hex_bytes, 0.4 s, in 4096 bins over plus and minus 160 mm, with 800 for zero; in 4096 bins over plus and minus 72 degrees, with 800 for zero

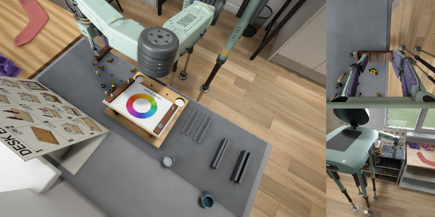R -259 549 528, 1 100 3, 55 -3 84, 59. Base. Camera 1375, 4 92 38, 100 -5 0

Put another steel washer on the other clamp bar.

7F97F37BD80080080095B800800800
